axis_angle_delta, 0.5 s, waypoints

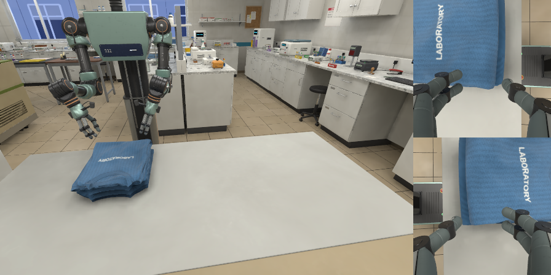R 480 -119 966, 9 39 -92, 100 1 10, 59, tips 0 -39 145, 12 37 147, -12 38 147. L 481 119 966, 8 -40 -91, -100 1 -9, 59, tips 0 39 145, 12 -37 146, -12 -37 146. Base. Camera 1427 302 1412, -87 12 -48, 14 99 -1

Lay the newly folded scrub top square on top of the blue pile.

right position: -3.4 1.7 -3.9; rotation: 0.17 -0.98 0.07 29.0; gripper: 6.0; thumb: 0.0 0.0 0.0; index: 0.0 0.0 0.0; middle: 0.0 0.1 0.0
left position: -3.4 -1.6 -3.8; rotation: -0.15 -0.99 -0.07 29.4; gripper: 6.0; thumb: 0.0 0.0 0.0; index: 0.0 0.0 0.0; middle: 0.0 0.0 0.0
base: 0.0 0.0 0.0
